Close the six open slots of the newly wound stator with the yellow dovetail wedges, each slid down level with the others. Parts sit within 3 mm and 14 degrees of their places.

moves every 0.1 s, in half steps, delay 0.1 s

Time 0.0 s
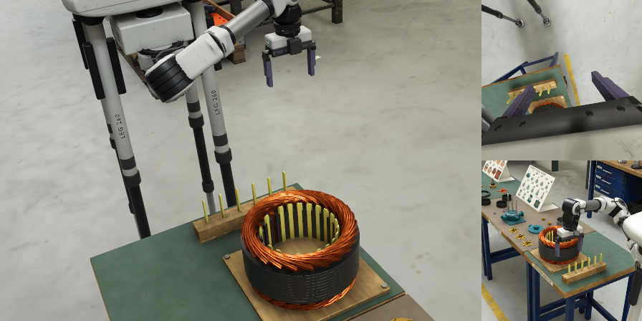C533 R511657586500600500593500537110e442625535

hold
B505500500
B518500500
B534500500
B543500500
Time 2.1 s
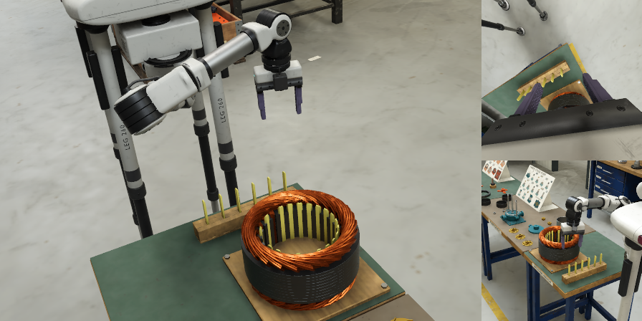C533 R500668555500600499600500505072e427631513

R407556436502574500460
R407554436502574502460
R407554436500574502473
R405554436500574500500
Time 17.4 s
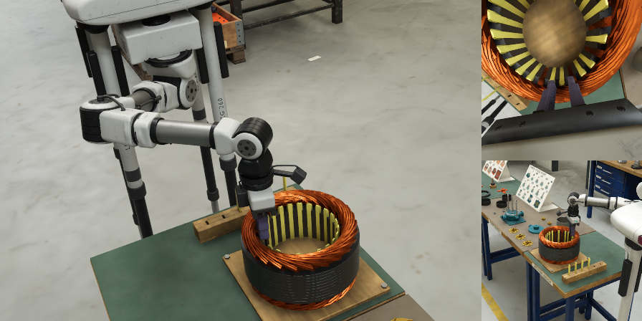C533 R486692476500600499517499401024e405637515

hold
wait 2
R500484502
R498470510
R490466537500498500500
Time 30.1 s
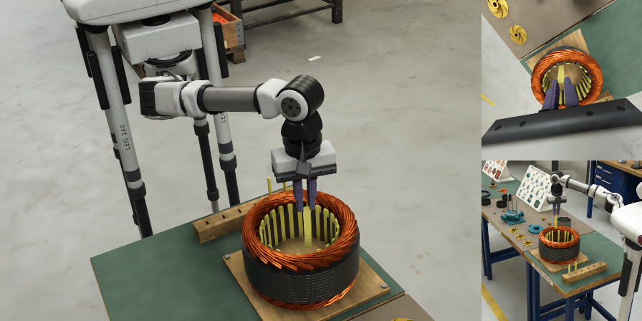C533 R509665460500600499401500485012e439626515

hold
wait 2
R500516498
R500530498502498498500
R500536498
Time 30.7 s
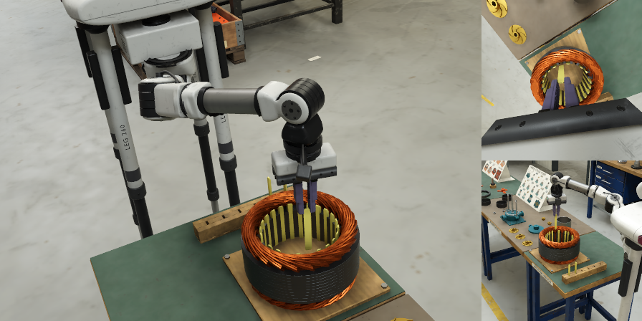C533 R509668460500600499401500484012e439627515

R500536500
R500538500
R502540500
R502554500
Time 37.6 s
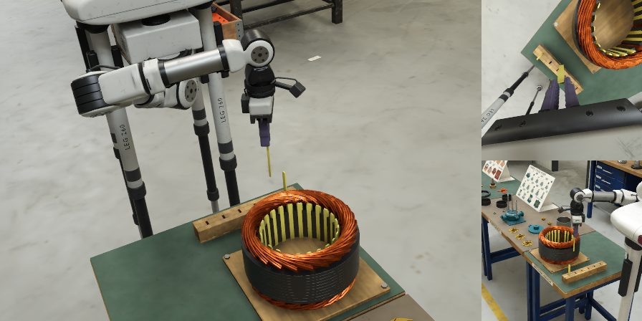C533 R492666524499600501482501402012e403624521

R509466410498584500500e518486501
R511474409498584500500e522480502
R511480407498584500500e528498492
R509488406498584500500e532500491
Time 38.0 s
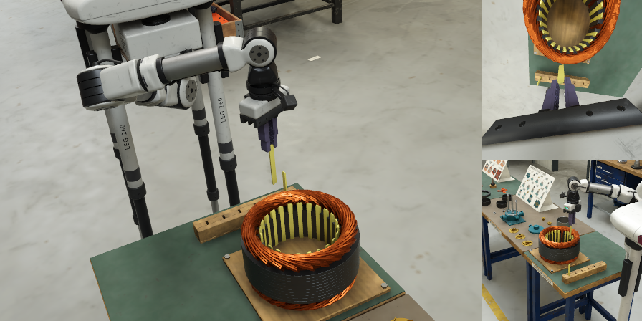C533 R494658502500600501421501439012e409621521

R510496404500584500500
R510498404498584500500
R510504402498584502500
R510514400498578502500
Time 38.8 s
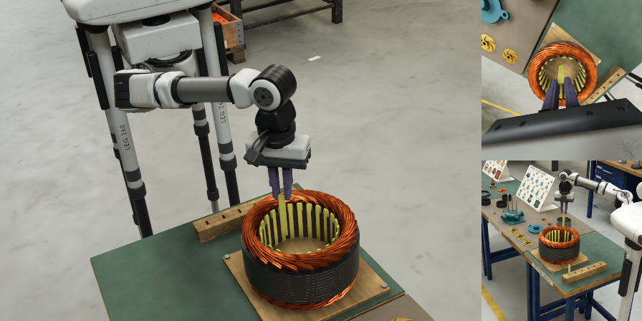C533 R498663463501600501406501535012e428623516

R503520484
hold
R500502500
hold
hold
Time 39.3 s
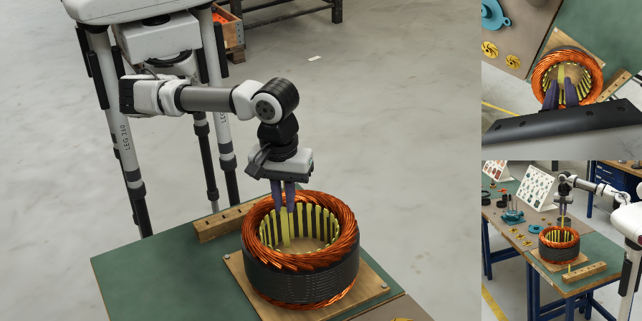C533 R498665461501600500406501535012e428625515

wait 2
R500516500500502502500
R500530500
R500538500
R500538500
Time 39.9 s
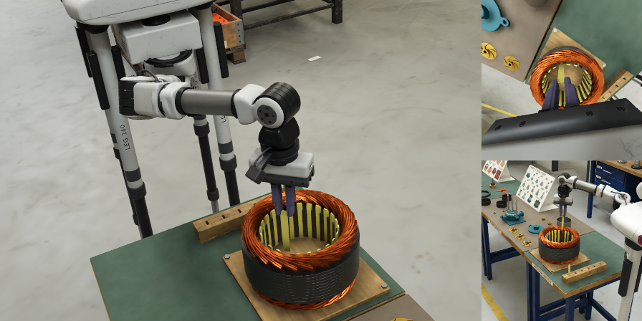C533 R498669461500600500406500535012e428626515

R500536500
R502540500
R500554500
R500568500
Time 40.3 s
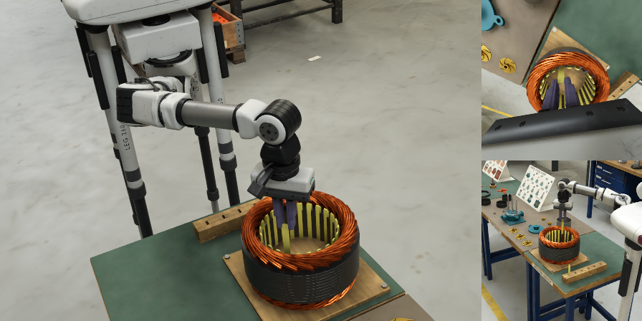C533 R499677461500600500407500536012e426629514

R500564500
R500552502
R500530500
R500514500
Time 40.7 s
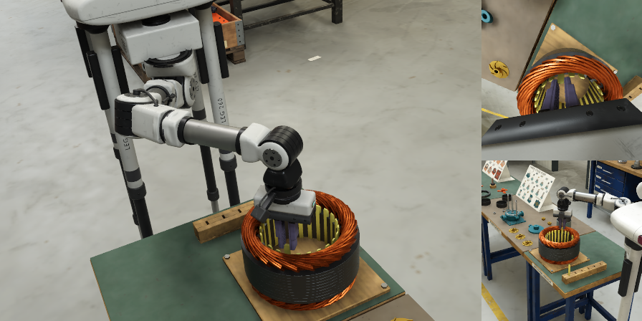C533 R499691461500600500407500536012e424635512

R500504500
hold
hold
R500500500500500500512
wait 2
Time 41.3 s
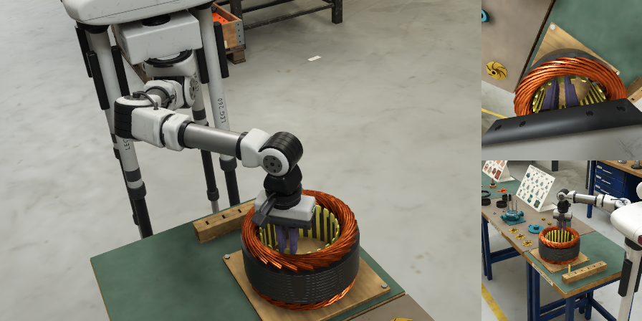C533 R498692461500600500407500536012e424636512

hold
hold
hold
hold
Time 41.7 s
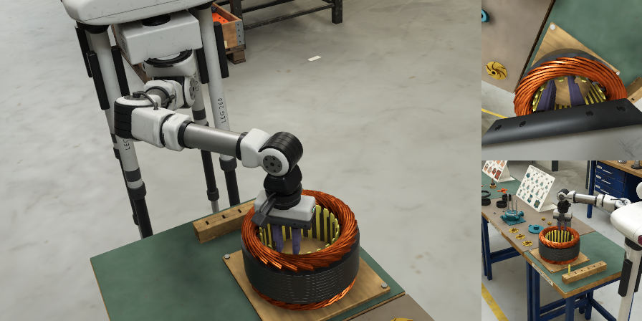C533 R498692461500600500407500536024e424636512

hold
R499484504
R500470512500498500500
R503466545500484500500
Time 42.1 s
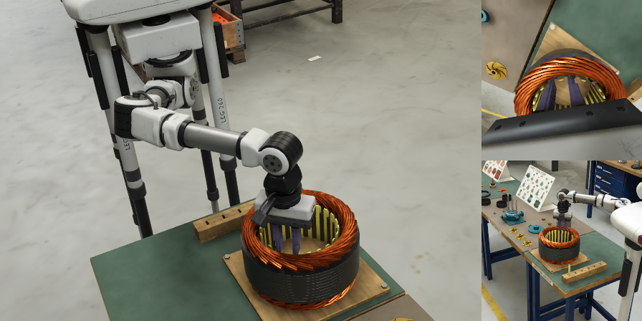C533 R499690462500600500406500535024e424634512

R503470580502466500500
R502476596502442500500
R504486598502422500500
R504494596500412500500
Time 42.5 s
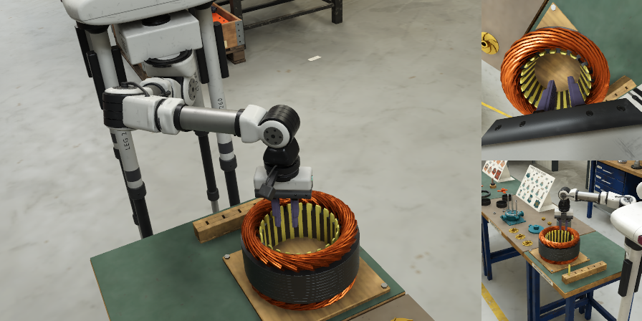C533 R499684476500600500401500511024e418630514

R505496594502410500500
R505500594502410500500e480516499
R505502594502410500500e487520496
R503506594502412500500
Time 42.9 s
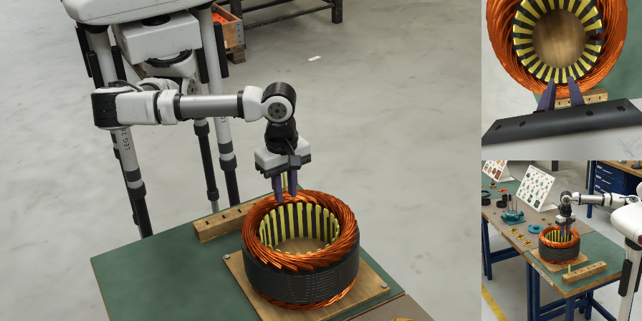C533 R500683497500600500415500447024e412631515

R503508594502412500500
R505510592502412500500
R505512592502412500500
R503520592502412500500
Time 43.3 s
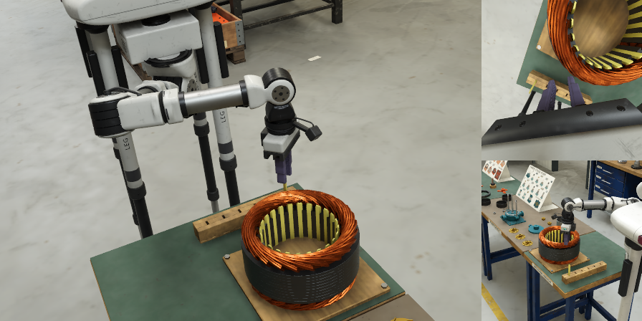C533 R501685519499600500475499403024e412636514

R503526592502414500500
R505542592502428500500
R504558586502446500500
R503562555502470500500
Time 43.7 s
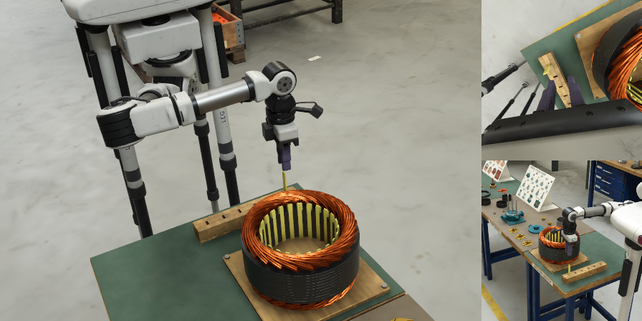C533 R502691537499600499529500404024e416640512

R502554525
R499536506
R500516500e500514498
R500504500500500500500e498510498
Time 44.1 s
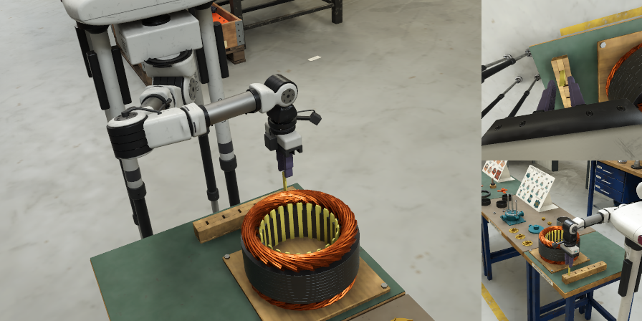C533 R502703545499600500541501409024e420645510

hold
hold
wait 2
R500500498500500500476
hold
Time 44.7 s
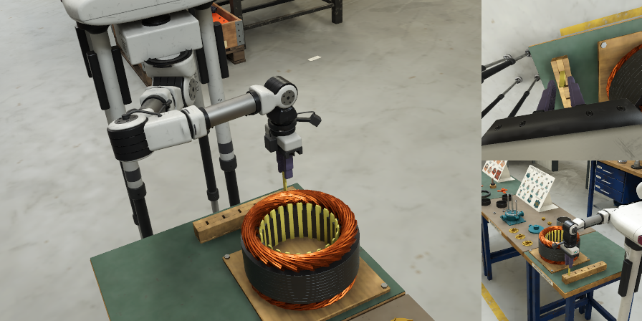C533 R502703545499600500541501409024e420647510

hold
hold
hold
hold
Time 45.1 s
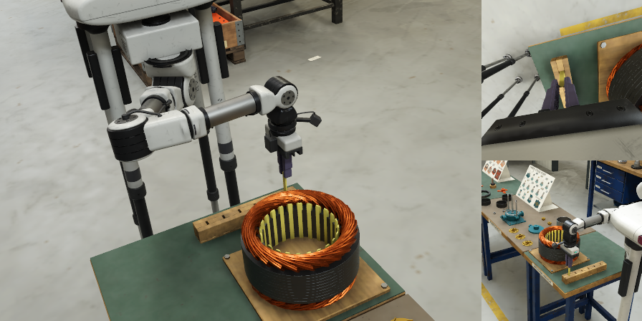C533 R502703544499600500541500409012e420647510

R500492500
R500474500
R500446500
R498414498
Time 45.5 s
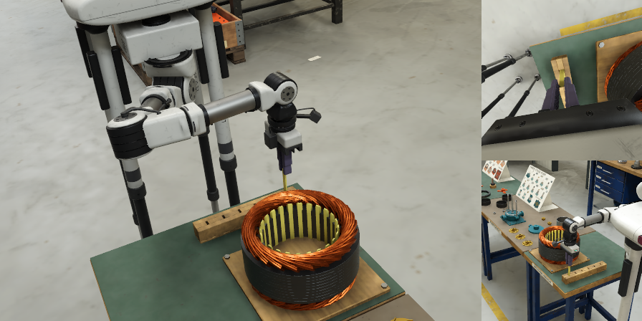C533 R502699544499600500541500409012e420645510

R497394483
R494388464
R489396443500502500500
R485410420
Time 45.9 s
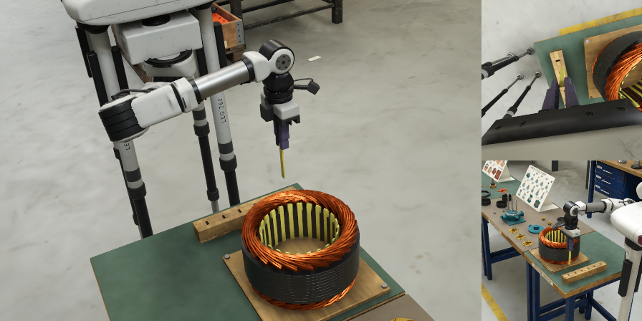C533 R501677539499600500541500409012e418636513

R482428402e469468517
R480444391e470466519
R477458385498502500500e478482513
R477472381
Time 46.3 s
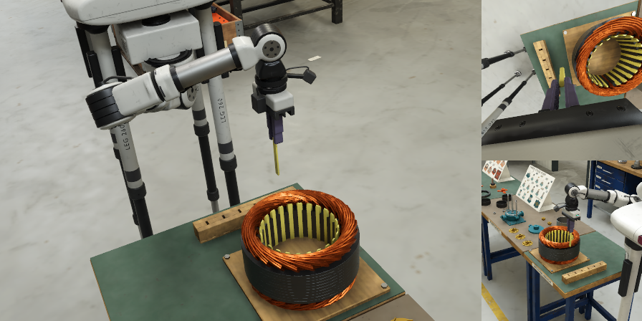C533 R496660515500600500540500408012e410629517

R476484376
R476494376
R478506379e509504495
R477518381498502500500e510492500
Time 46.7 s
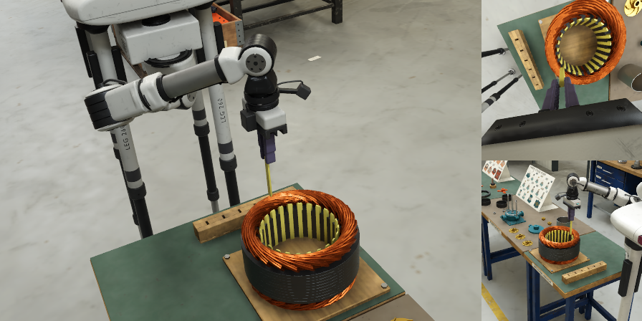C533 R492658492500600501540500408012e410630516

R480526399e510496500
R486532429
R493530458
R499520482
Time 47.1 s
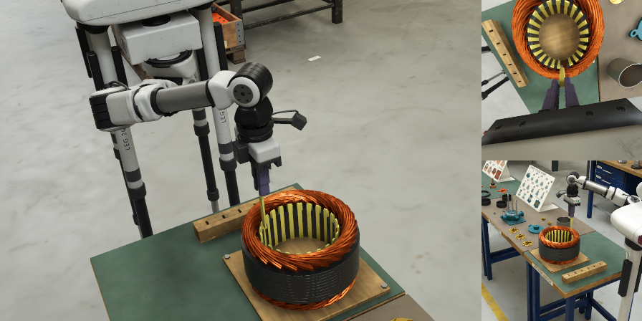C533 R488664472501600500539500408012e413631515

hold
R500504500
hold
hold
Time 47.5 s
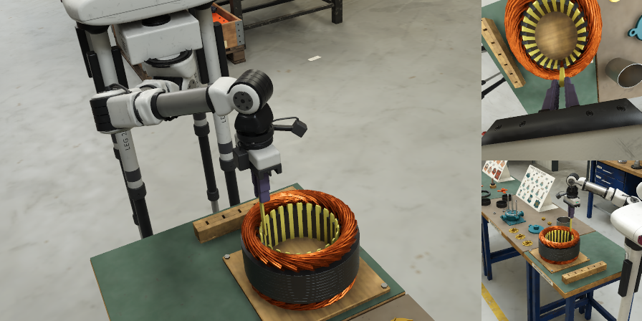C533 R488665471501600500539499408012e413632515

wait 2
R498514500500498502500
R498530500
R498538500
R500536500
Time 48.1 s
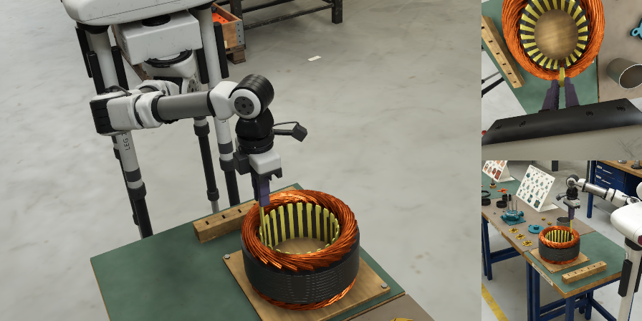C533 R488668471500600500540500408012e412633514

R500536500
R500542500
R500556500
R500568500
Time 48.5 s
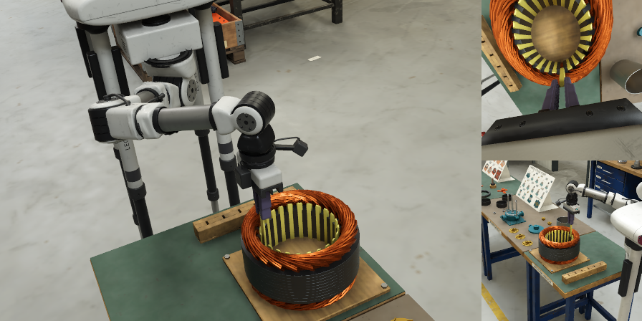C533 R488678471500600499540500408012e410639513

R500564500
R500550500
R500532500
R500516500
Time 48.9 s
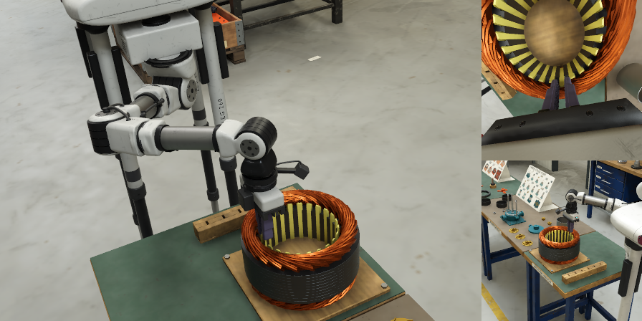C533 R487690471500600499540500408012e409644513

hold
hold
hold
R500500500500500502512
hold
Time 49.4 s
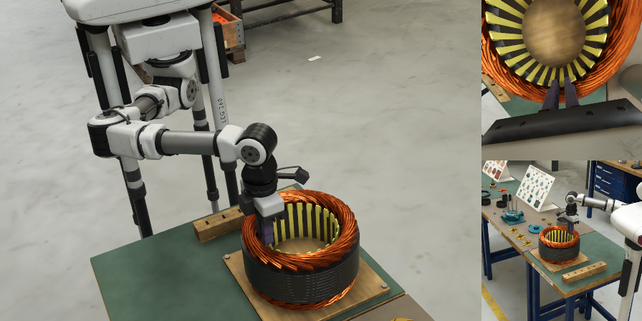C533 R487692471500600499540500408012e409644512

hold
hold
hold
hold
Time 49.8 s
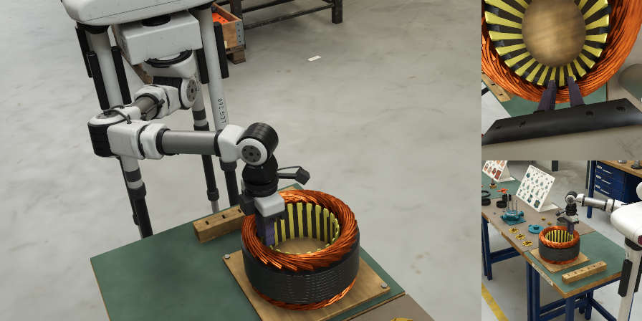C533 R487692471499600499540500408024e409644512

R500492500
R500478500
R502452500
R502424500
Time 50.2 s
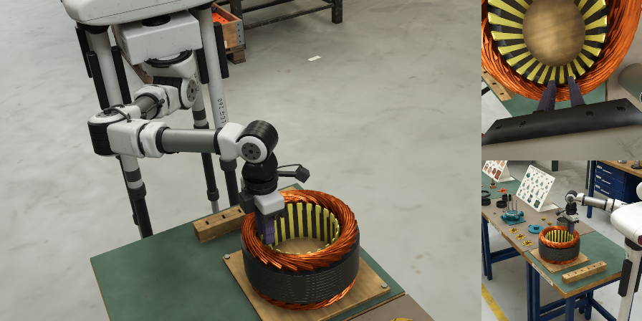C533 R487689471499600499540500408024e409642513

R504406503
R506400503
R508412503
R506436503
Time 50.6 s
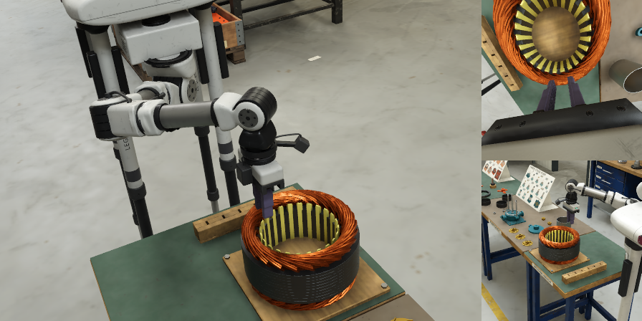C533 R489668472499600499540500408024e414632515

R504462501
R502480500
hold
R500498500
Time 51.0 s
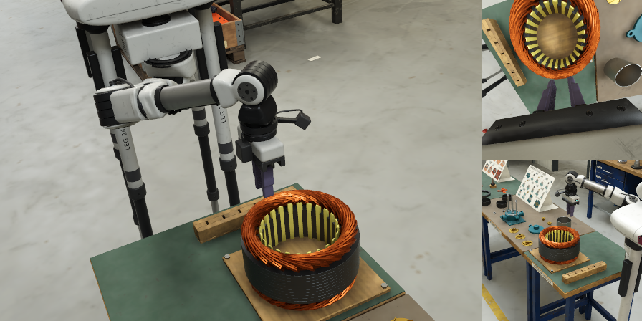C533 R489661472499600499540500408024e415629515

hold
hold
hold
hold
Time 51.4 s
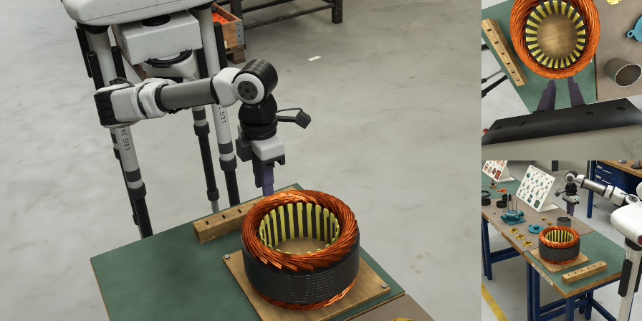C533 R489661472499600499540500408024e415629515

hold
hold
hold
hold
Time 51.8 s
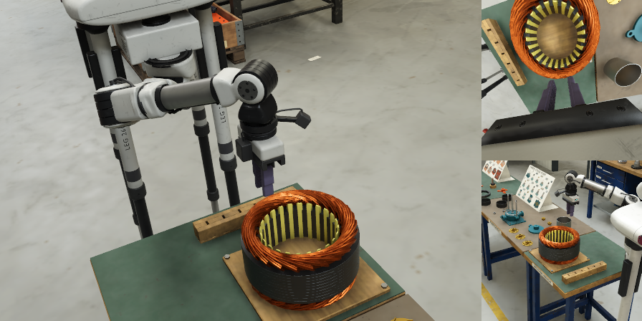C533 R489661472499600499540500408024e415629515

done
